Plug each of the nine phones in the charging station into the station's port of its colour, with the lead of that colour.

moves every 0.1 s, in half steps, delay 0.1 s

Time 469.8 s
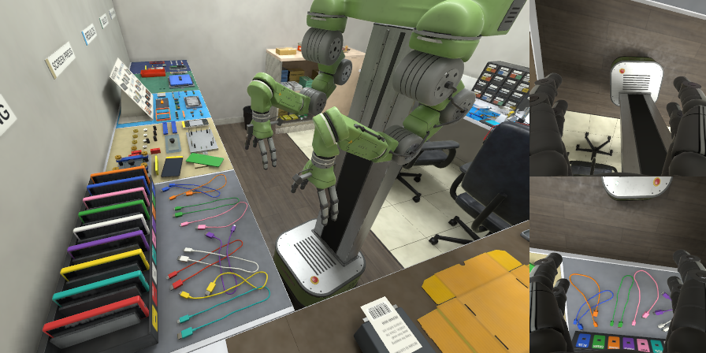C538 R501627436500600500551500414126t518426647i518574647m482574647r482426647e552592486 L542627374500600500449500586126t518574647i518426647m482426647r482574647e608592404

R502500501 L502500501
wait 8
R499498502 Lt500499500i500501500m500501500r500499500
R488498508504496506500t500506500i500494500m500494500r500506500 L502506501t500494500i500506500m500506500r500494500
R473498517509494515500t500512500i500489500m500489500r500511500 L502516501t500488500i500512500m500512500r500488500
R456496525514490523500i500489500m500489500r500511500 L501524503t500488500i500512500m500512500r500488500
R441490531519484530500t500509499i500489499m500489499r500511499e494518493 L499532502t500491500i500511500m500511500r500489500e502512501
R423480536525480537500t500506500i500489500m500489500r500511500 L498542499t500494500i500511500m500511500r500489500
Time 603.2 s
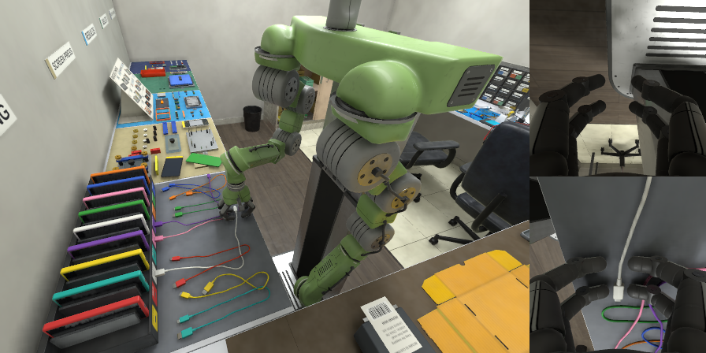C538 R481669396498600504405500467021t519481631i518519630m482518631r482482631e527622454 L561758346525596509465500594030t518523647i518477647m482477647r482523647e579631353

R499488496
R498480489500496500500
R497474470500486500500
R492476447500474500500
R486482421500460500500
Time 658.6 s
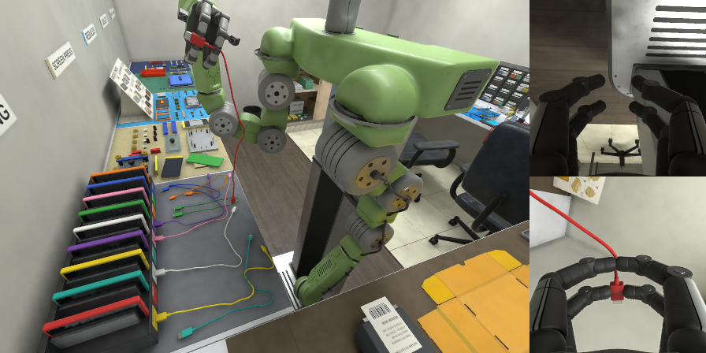C538 R475524372527516405545411498000t518493630i518504631m482513630r482485629e470590432 L561758346525596509465500594030t518523647i518477647m482477647r482523647e579630353

R506520510508500477500
R509528514511500470500
R511538523517500465500
R510548527521500464500
R508564525524500469500
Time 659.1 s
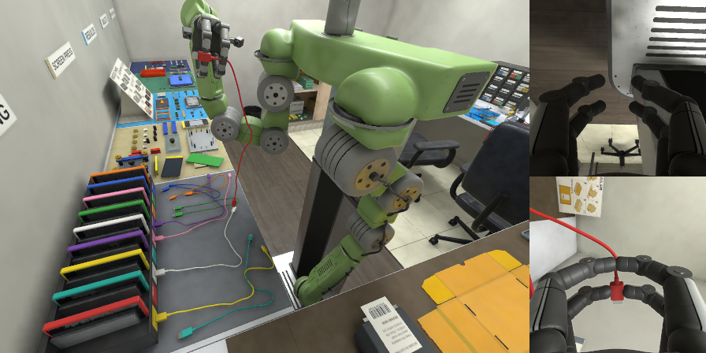C538 R477532376531518407521403488000t518493630i518504631m482513630r482485629e471595434 L561758346525596509465500594030t518523647i518477647m482477647r482523647e580631353

R506576518523500475500
R499594504516500485500
R493608486510498494500
R489618471505498503500
R485622459505498512500
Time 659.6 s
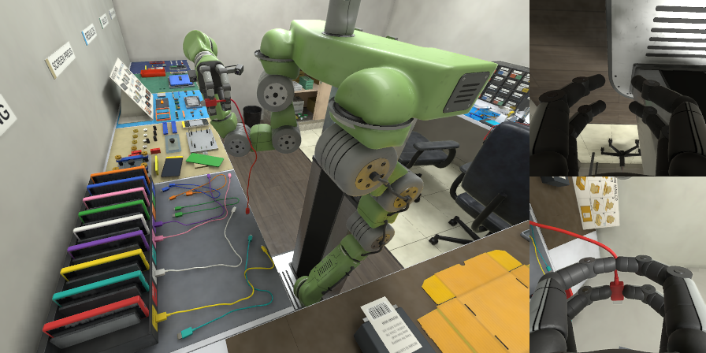C538 R477557377534525409505403475000t518493630i518504631m482513630r482485629e481610434 L561758346525596509465500594030t518523647i518477647m482477647r482523647e580631353

R481622450513500515500
R477618443521500517500
R474614438528502521500
R471612433534502522500
R472604436538504523500
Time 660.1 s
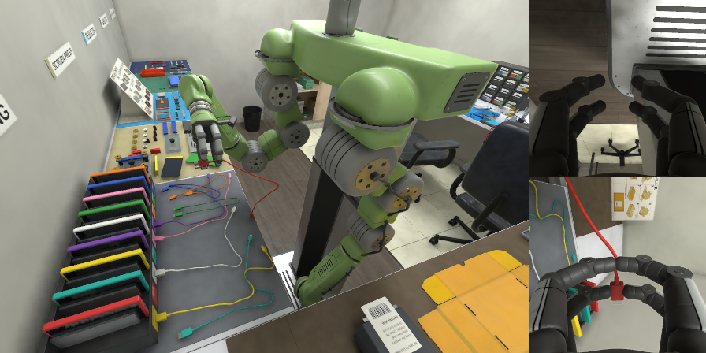C538 R471590362529544415519410460000t518493630i518504631m482513630r482485629e494625429 L561758346525596509465500594030t518523647i518477647m482477647r482523647e580631353

R475600441540504522500e510496476
R476594447542506520500e515482479 Le496496499
R479588452543506519500e512478476 Le500500500
R481586452543506519500e503482470 Le504502501
R479586452543506519500
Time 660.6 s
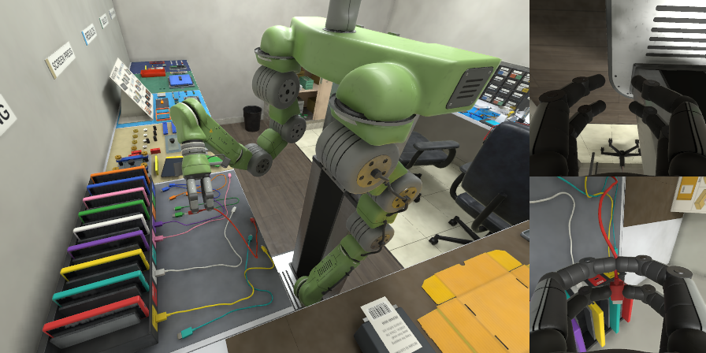C538 R465618348517577438532436430000t518493630i518504631m482513630r482485629e497624422 L561758346525596509465500594030t518523647i518477647m482477647r482523647e579630353

R478588447543506517500
R477592443544506515500
R474596438544506515500
R472598436544506515500
R472592438540506514500
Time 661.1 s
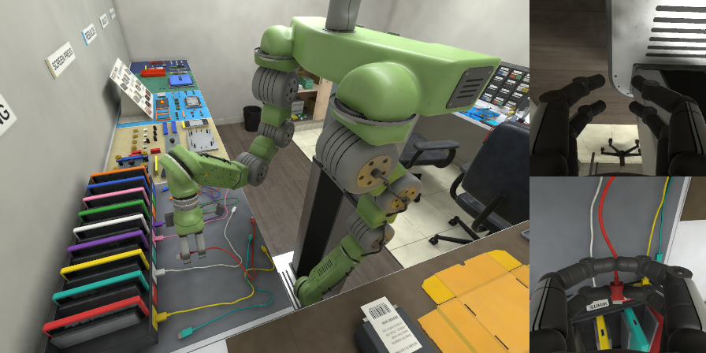C538 R459645334503597475535475410000t518493630i518504631m482513630r482485629e493623408 L561758346525596509465500594030t518523647i518477647m482477647r482523647e579631353

R468584443532506512500
R470564456522504509500
R470542470513502505500
R477520484503502503500
R483504492
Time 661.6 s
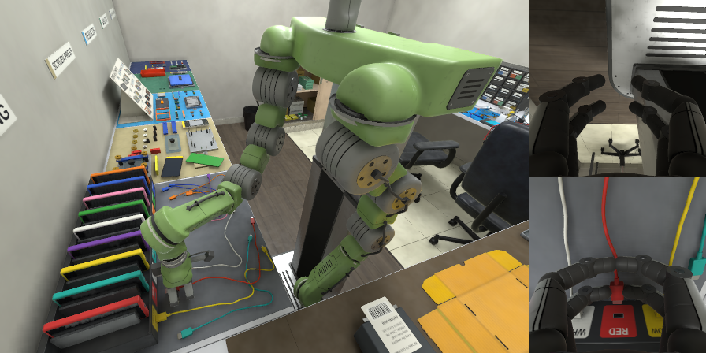C538 R451664323497600500534501406000t518493630i518504631m482513630r482485629e488622390 L561758346525596509465500594030t518523647i518477647m482477647r482523647e579631353

hold
R498496500
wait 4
R500498502
hold
hold
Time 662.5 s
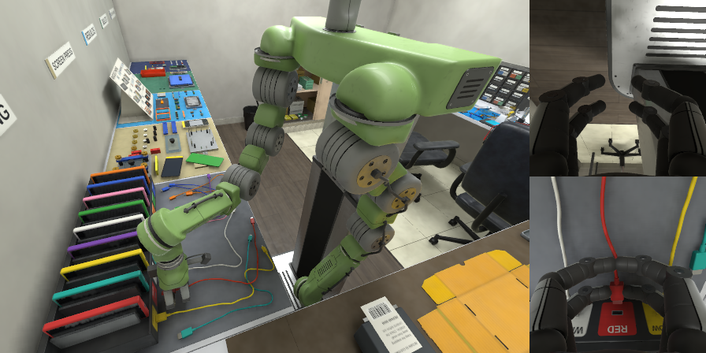C538 R449664323496600498533500406000t518493630i518504631m482513630r482485629e487622389 L561758346525596509465500594030t518523647i518477647m482477647r482523647e579631353

hold
R498498501500500502500
R496498501
R494498501497500503500
R492498500
R492498500499498504500
R490498498499498504500
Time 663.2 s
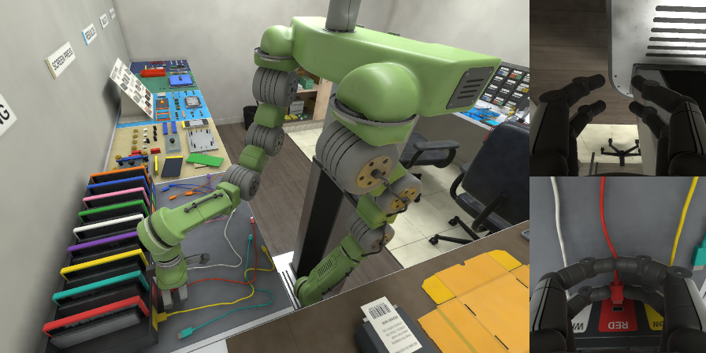C538 R448663322494600497533500406000t518493630i518504631m482513630r482485629e487622389 L561758346525596509465500594030t518523647i518477647m482477647r482523647e579631353

R492498498497500503500
R490496498
R490498498
R492498498
R492498500
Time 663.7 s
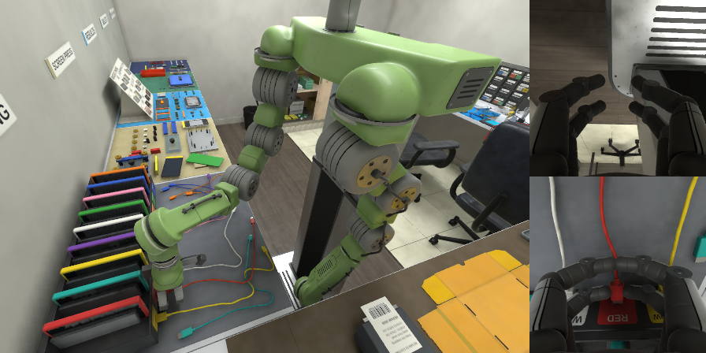C538 R445663321492600496534499406000t518493630i518504631m482513630r482485630e486622388 L561758346525596509465500594030t518523647i518477647m482477647r482523647e579631353

R490498498
R488498497
R486498497
R484498496
R484498496
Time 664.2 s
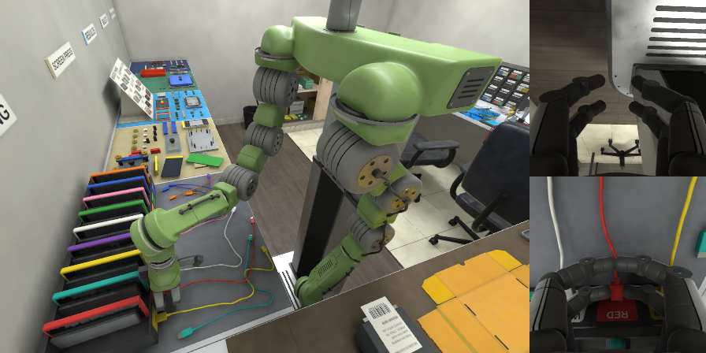C538 R443663321492600496533499406000t518493630i518504631m482512630r482485630e485621387 L561758346525596509465500594030t518523647i518477647m482477647r482523647e580631353

R484498496
hold
R488500497
R490500498
R494500499
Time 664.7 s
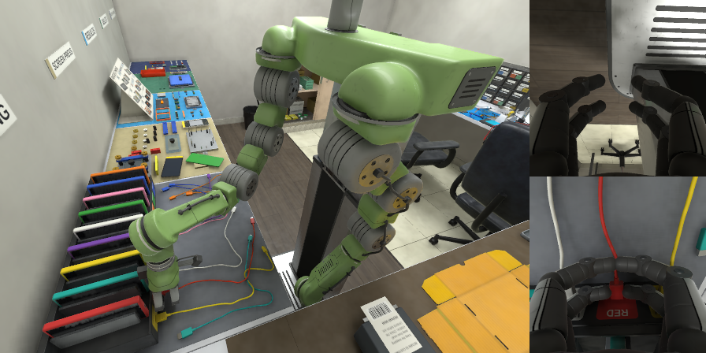C538 R443663320491600496534499406000t518493630i518504631m482512630r482485630e485621387 L561758346525596509465500594030t518523647i518477647m482477647r482523647e580631353

R496500499
R498500501
hold
hold
R500500502500500500500
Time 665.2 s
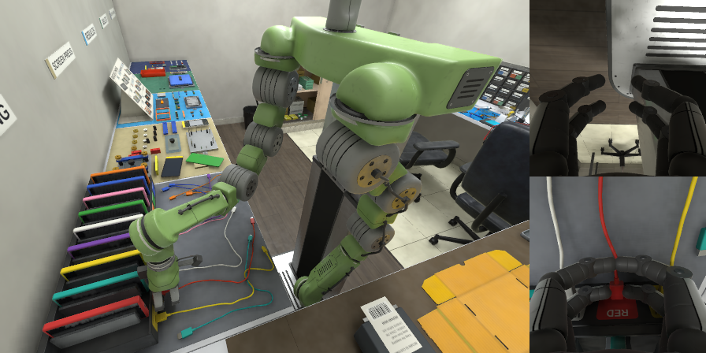C538 R443663321491600496534499406000t518493630i518504631m482513630r482485630e485621387 L561758346525596509465500594030t518523647i518477647m482477647r482523647e579631353

hold
hold
hold
R500500502500500500500
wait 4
Rt500515489i500478482m500478485r500523485
Rt500503495i500493492m500490493r500512493
R500500500500502498500t500491500i500510499m500503500r500499500
Rt500488501i500516500m500507501r500495501
R498498500t500487502i500517501m500509502r500494502
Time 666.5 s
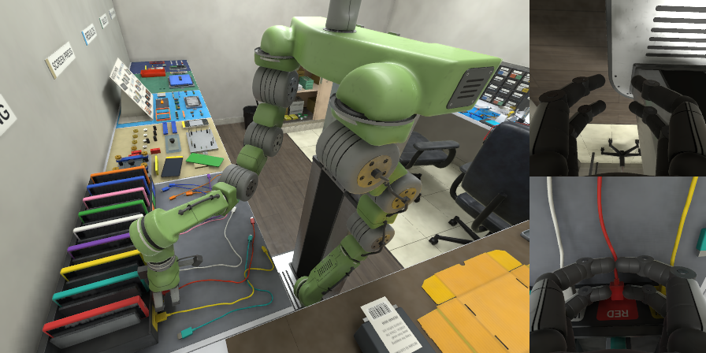C538 R443663321491600496533499406002t518489629i518507629m482514629r482484629e485621387 L561758346525596509465500594030t518523647i518477647m482477647r482523647e579631353

Rt500493500i500511501m500507501r500495501
Ri500504500m500503500r500498500
Rt500501500
Ri500499500m500499500r500501500
hold
R501500502
R503500503
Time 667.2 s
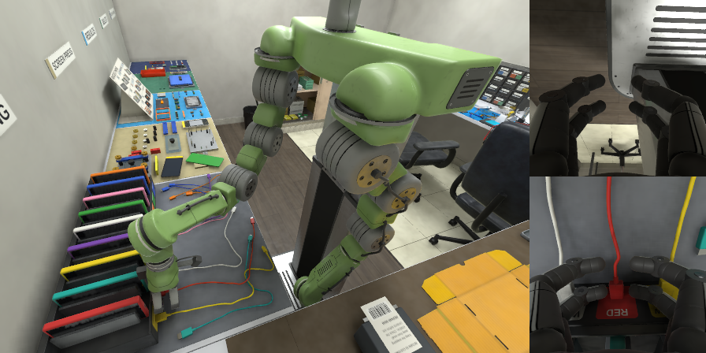C538 R443663320492600496533499406024t518480631i518520630m482520631r482480631e485621387 L561758346525596509465500594030t518523647i518477647m482477647r482523647e579631353

R503494503
R503486503
R511478497500498500500
R522474487500496498500
R539476468500494498500
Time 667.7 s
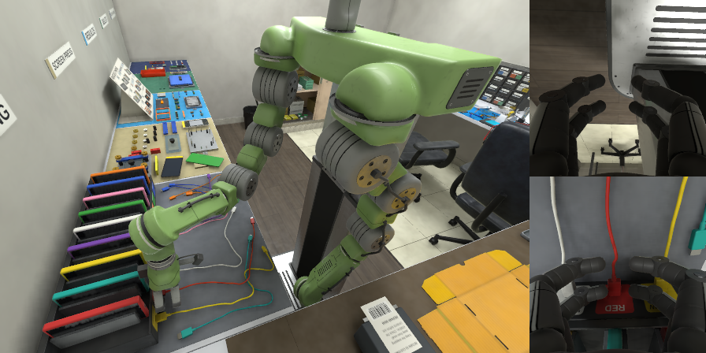C538 R445660320492600496534499406024t518480631i518520630m482520631r482480631e485620387 L561758346525596509465500594030t518523647i518477647m482477647r482523647e579631353

R560488449503492497500
R568496438503490497500
R571498435501488496500
R558500446501490496500
R539500464500494498500
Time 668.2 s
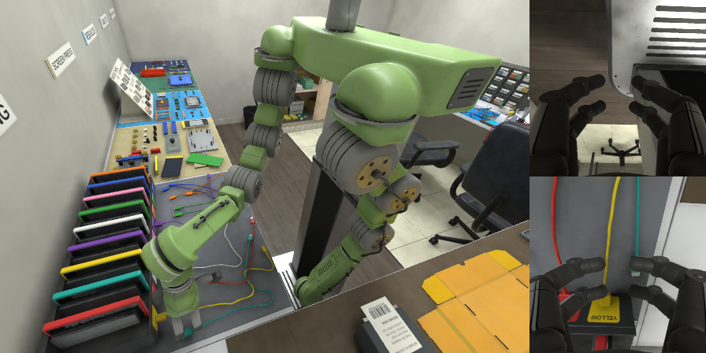C538 R461658305495600498542500409024t518480631i518520630m482520631r482480631e490614377 L561758346525596509465500594030t518523647i518477647m482477647r482523647e579631353

R521500482
R509500496498498500500
hold
hold
R500500502
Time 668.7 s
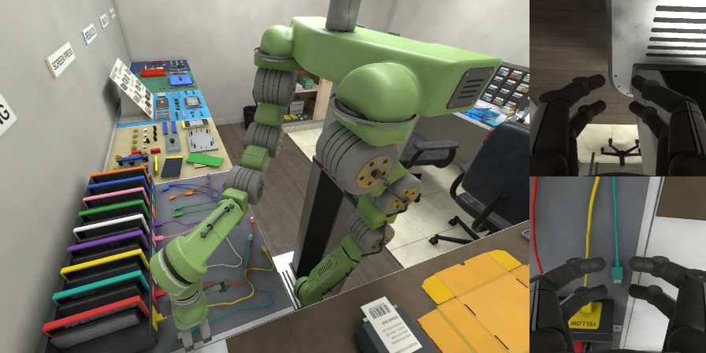C538 R465658301496600498544500410024t518480631i518520630m482520631r482480631e492611374 L561758346525596509465500594030t518523647i518477647m482477647r482523647e579631353

R500512502
R500528502500502500500
R501540502
R500542502
R500532502
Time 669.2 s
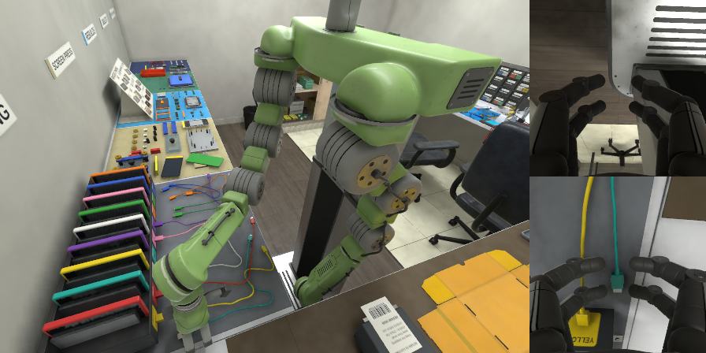C538 R465665301496600498544500410024t518480631i518520630m482520631r482480631e492613374 L561758346525596509465500594030t518523647i518477647m482477647r482523647e579631353

R500518502
R501508502
hold
hold
Rt500502500i500498501m500497500r500503500
Rt500504500i500496501m500495500r500505500
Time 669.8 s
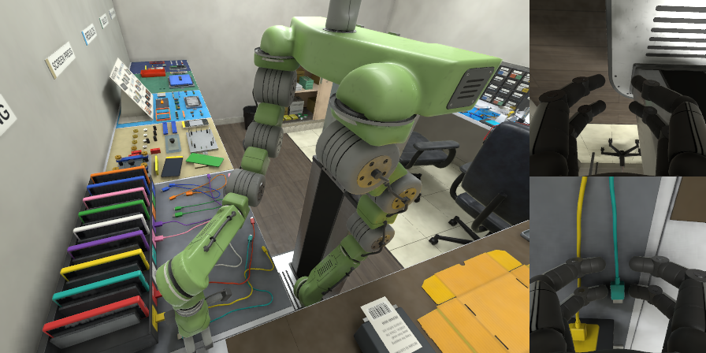C538 R465669301496600498544500410024t518480631i518520630m482520631r482480631e492615375 L561758346525596509465500594030t518523647i518477647m482477647r482523647e579631353

Rt500504500i500495500m500495500r500505500
Rt500504500i500495500m500495500r500505500
Rt500503500i500495500m500495500r500505500
Rt500503500i500495500m500499500r500500499
Rt500503500i500495500
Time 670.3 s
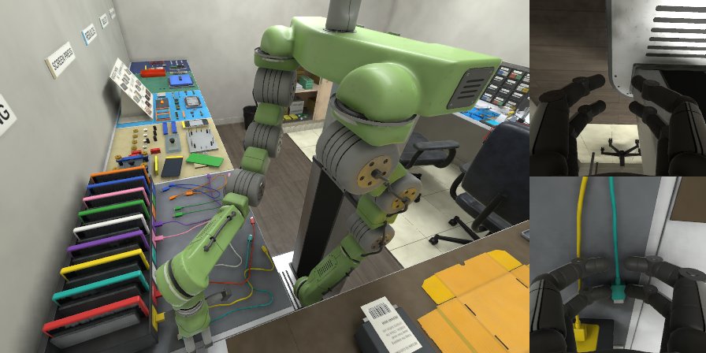C538 R465669301496600498544500410012t518486631i518514631m482515631r482485631e492615375 L561758346525596509465500594030t518523647i518477647m482477647r482523647e579631353

Rt500504500i500495500m500500499r500499499
Rt500504500i500495500
Rt500504500i500495500
Rt500504500i500495500
Rt500504500i500495500
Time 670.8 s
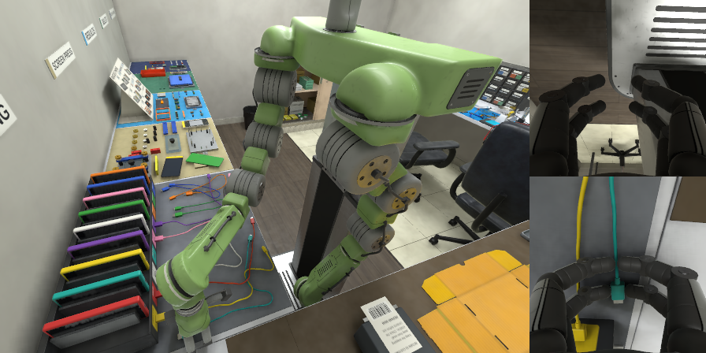C538 R465669301496600498544500410000t518491631i518507631m482515631r482484630e492615375 L561758346525596509465500594030t518523647i518477647m482477647r482523647e579631353

Ri500495500
Rt500504499i500494499
Rt500503497i500494496m500495498r500504498
Rt500510492i500484488m500485491r500515492
Rt500516487i500475479m500476484r500524484
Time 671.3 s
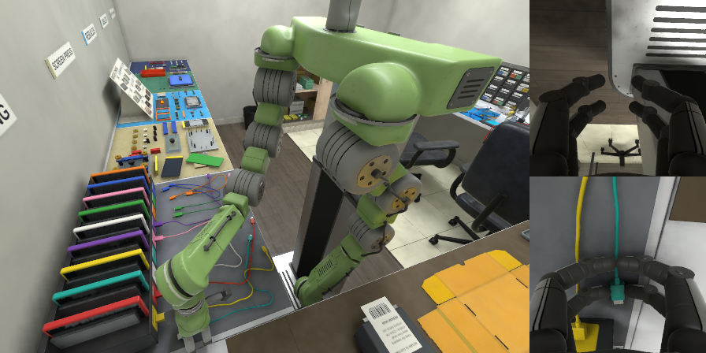C538 R465669301496600498544500410000t518492631i518506632m482514630r482485630e492615375 L561758346525596509465500594030t518523647i518477647m482477647r482523647e579631353

Rt500518486i500473477m500475482r500526482
hold
Ri500475479
hold
hold
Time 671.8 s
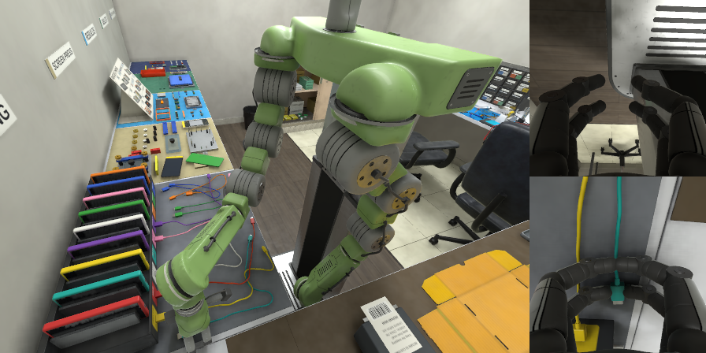C538 R465669301496600498544500410000t518493630i518504630m482513629r482485629e492615375 L561758346525596509465500594030t518523647i518477647m482477647r482523647e579631353

R500486502
R501470502
R504448507
R509430513500502500500
R519414523
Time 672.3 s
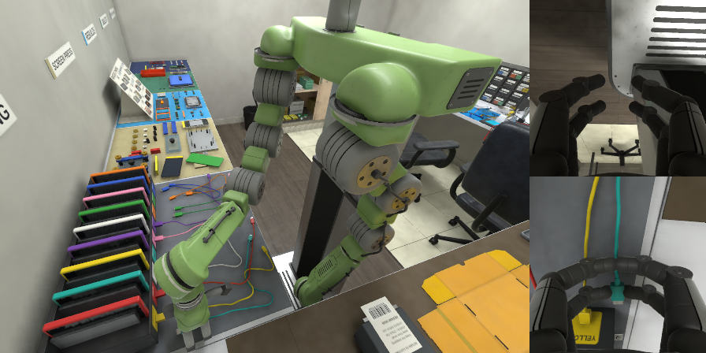C538 R465661302496600498544500410000t518493630i518504630m482513629r482485629e492613375 L561758346525596510465500594030t518523647i518477647m482477647r482523647e579631353

R529408534500502502500
R535404541499504504500
R536406546499504504500
R526418554499504504500
R510438562497502503500
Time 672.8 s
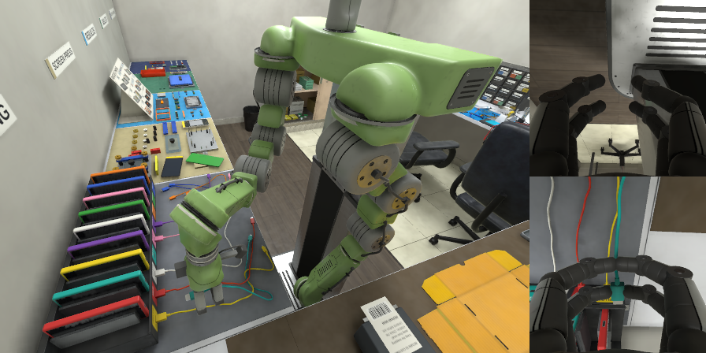C538 R473637311492600495541499409000t518493630i518504630m482513629r482485629e496606381 L561758346525596510465500594030t518523647i518477647m482477647r482523647e579631353

R485468579495502503500e511470581 Le502500500
R464496592493504502500e507498592
R452512597491504504500e504526594
R448524595491502504500e503544581 Le497500503
R446540580498502501500e500544562
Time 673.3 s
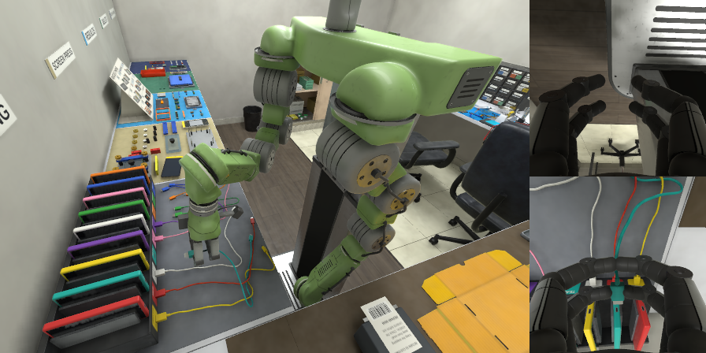C538 R466632333489599488539493408000t518493630i518504630m482513629r482485629e499605402 L560758346525596509465500594030t518523647i518477647m482477647r482523647e580631353

R443558565504504499500e496538540 Le500502502
R440574551507504498500
R439580541509504498500
R440584537511504497500
R443580534509504496500
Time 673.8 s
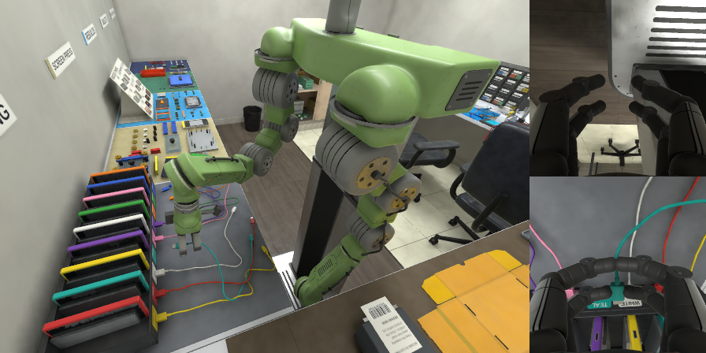C538 R450650348490599492536496407000t518493630i518504630m482513629r482485629e497616412 L561758346525596509465500594030t518523647i518477647m482477647r482523647e580631354

R450566521506504499500
R457548508504502501500
R471528501
R484512496
R494502499
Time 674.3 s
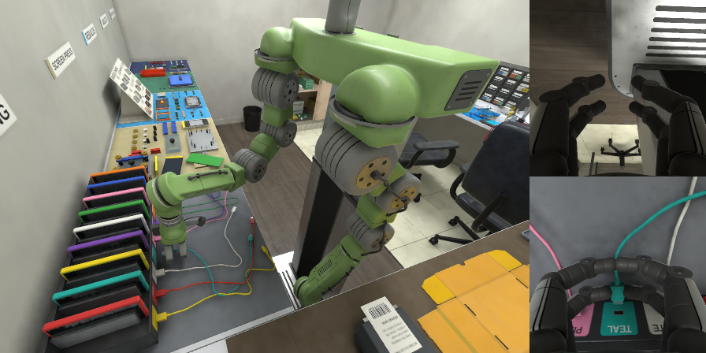C538 R439664352492600497534500406000t518493630i518504630m482513629r482485629e492622411 L561758346525596509465500594030t518523647i518477647m482477647r482523647e580631354

R498500500
hold
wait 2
R498498500
R494496499
R492496498
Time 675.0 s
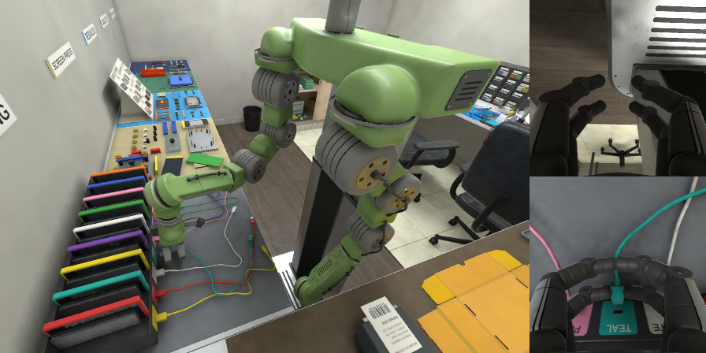C538 R438664351491600496534500406000t518493630i518504630m482513629r482485629e492622410 L561758346525596509465500594030t518523647i518477647m482477647r482523647e580631354

R492498498500500502500
R492498498
R492498498
R490498498
R490498498
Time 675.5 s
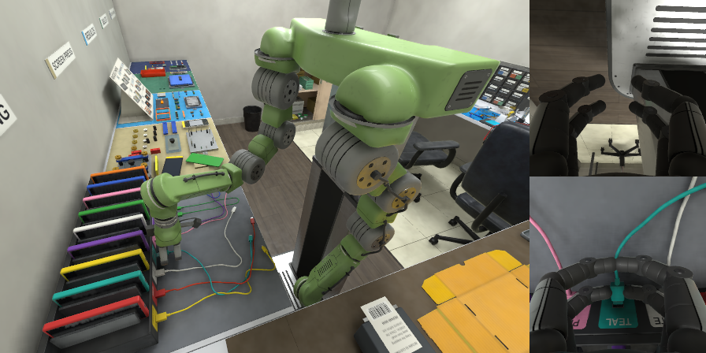C538 R436664350491599496534500406000t518493630i518504630m482513629r482485629e490621409 L561758346525596509465500594030t518523647i518477647m482477647r482523647e580631354

R492500498
R492500498
R490498498
R488498497
R486498497
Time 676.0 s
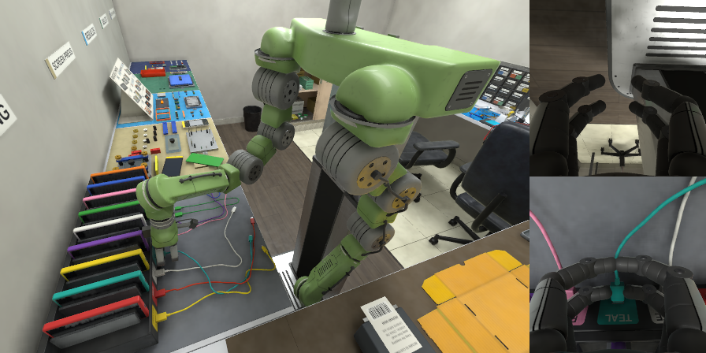C538 R434664350491600496534500406000t518493630i518504630m482513629r482485629e489621408 L561758346525596509465500594030t518523647i518477647m482477647r482523647e580631354

R484498496
R484498496
R484498496
hold
hold
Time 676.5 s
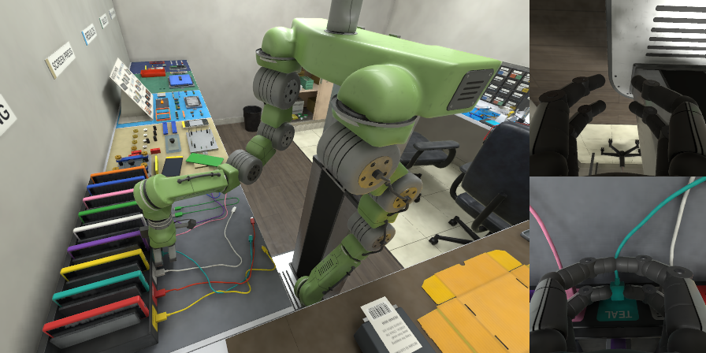C538 R432663349490599496534500406000t518493630i518504630m482513629r482485629e487621407 L561758346525596509465500594030t518523647i518477647m482477647r482523647e580631354

R488500497
R492500498
R496500499
R498500500
hold
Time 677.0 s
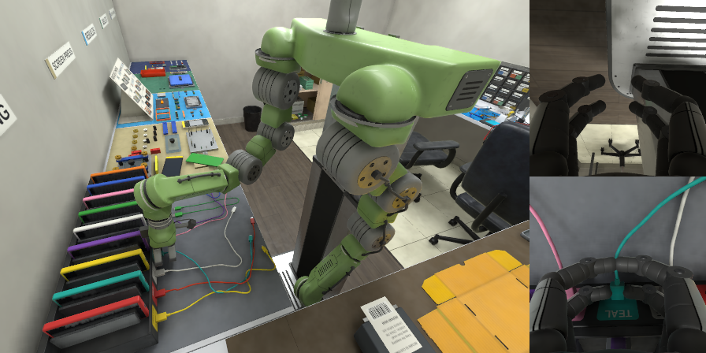C538 R432663349490599496534500406000t518493630i518504630m482513629r482485629e488621407 L561758346525596509465500594030t518523647i518477647m482477647r482523647e580631354

hold
R500500500500500500500
hold
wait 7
Rt500514489i500478482m500477485r500523485
Rt500504495i500492492m500488493r500513493
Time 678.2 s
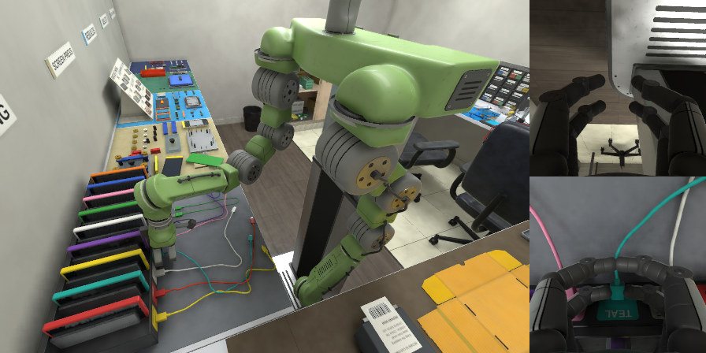C538 R432663349490599496534500406000t518493630i518504630m482513629r482485629e488621407 L561758346525596509465500594030t518523647i518477647m482477647r482523647e580631354

Rt500492500i500509499m500501500r500501500
Rt500490500i500513500m500505501r500497501
Rt500489501i500515501m500506501r500496501
R498502500t500493501m500505501r500496501
Rt500498501i500504501m500502501
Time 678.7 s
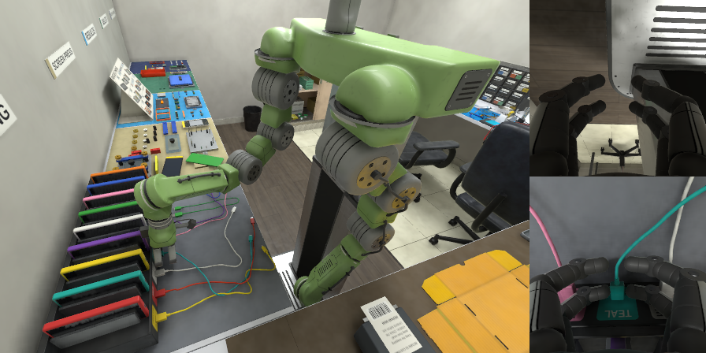C538 R432664349490599496534500406019t518482630i518517630m482518630r482483630e488621407 L561758346525596509465500594030t518523647i518477647m482477647r482523647e580631354

Rr500499500
R501498502t500501500i500498500m500499500r500501500
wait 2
R501500502
R503494503
R503486503
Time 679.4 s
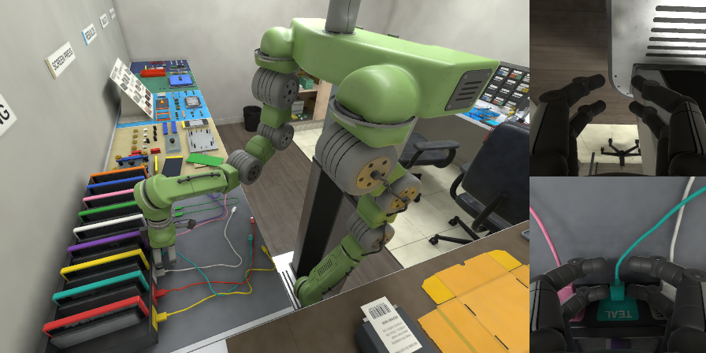C538 R432664349490599496534500406020t518482631i518518631m482518631r482482631e488621407 L561758346525596509465500594030t518523647i518477647m482477647r482523647e580631354

R514478503500508500500
R531474507500520500500
R557478512500540498500
R579486515500562498500
R594494519499576496500
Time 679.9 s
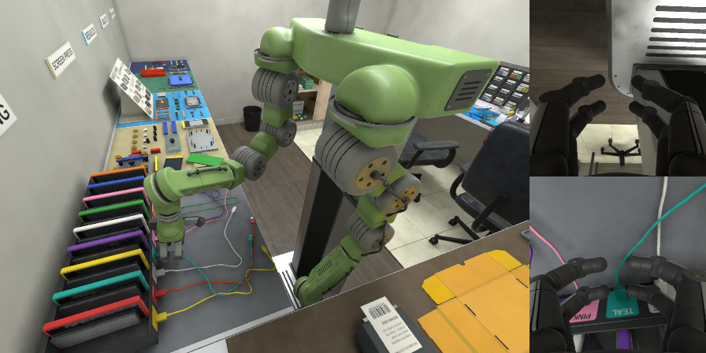C538 R441658351490599498513500401020t518482631i518518631m482518631r482482631e492618409 L560758346525596509465500594030t518523647i518477647m482477647r482523647e580631354

R600500520499582496500
R600502520499584496500e542486539
R598502521499584496500e537498536
R598502521499584494500e532504537
R597502523499586494500e528504538
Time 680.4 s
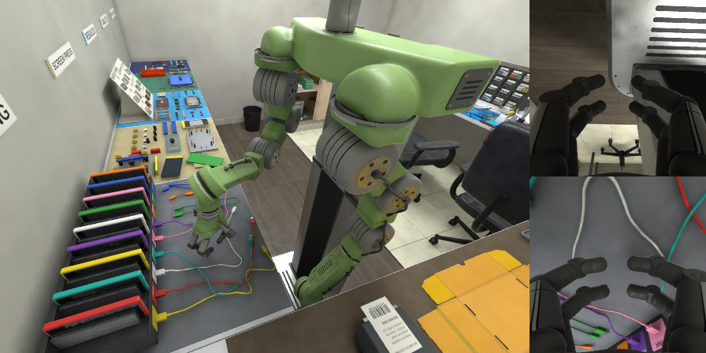C538 R468658357493600503441499420020t518482631i518518631m482518631r482482631e504615420 L561758346525596509465500594030t518523647i518477647m482477647r482523647e580631353

R591502524499584496500e525502541
R585502524499578498500e521502542
R569502521499564498500e514502534
R548502516499544496500e509504523
R527502508499526496500e503502511
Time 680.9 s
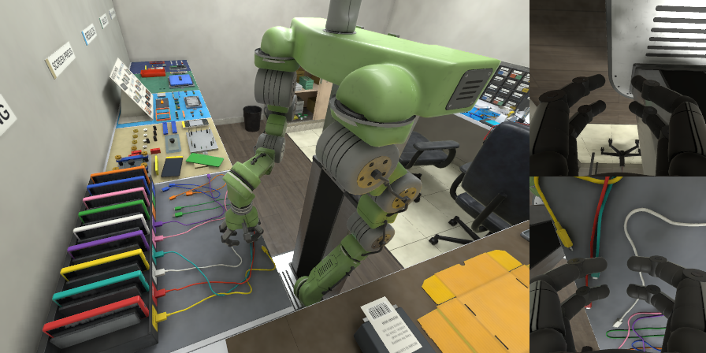C538 R490658362498600504403499475020t518482631i518518631m482518631r482482631e510616430 L561758346525596509465500594030t518523647i518477647m482477647r482523647e580631353

R509502504500510498500
hold
hold
R500500500
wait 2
R500502500
hold
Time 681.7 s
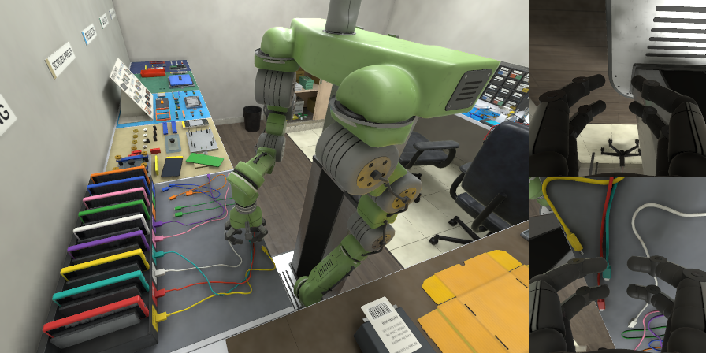C538 R492658363499600504402500482020t518482631i518518631m482518631r482482631e511616432 L561758346525596509465500594030t518523647i518477647m482477647r482523647e580631353

hold
hold
B497496500
B490485500
B481472500
B475465500
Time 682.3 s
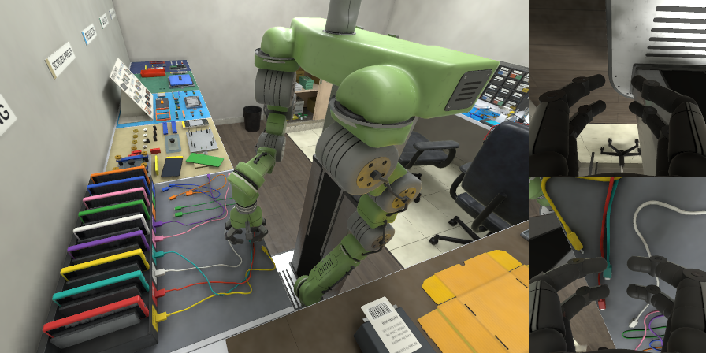C538 R492659365499600505402500482020t518482631i518518631m482518631r482482631e512616435 L561759348525596510465499594030t518523647i518477647m482477647r482523647e581631356

R503496513 B476467500
B483476500
hold
hold
hold
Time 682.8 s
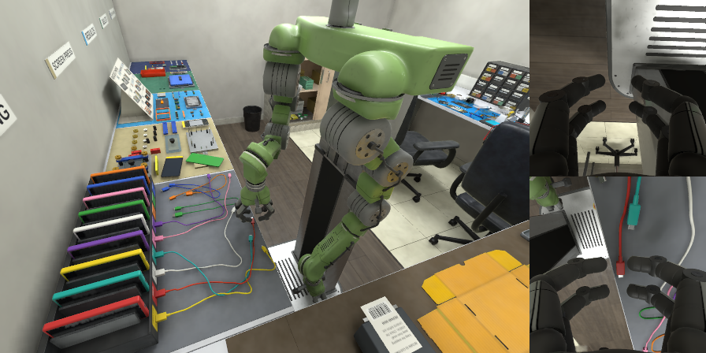C538 R498658385499600503402499482020t518482631i518518631m482518631r482482631e516616452 L566758367525597508465501594030t518523647i518477647m482477647r482523647e585631373

hold
hold
hold
hold
R500500500
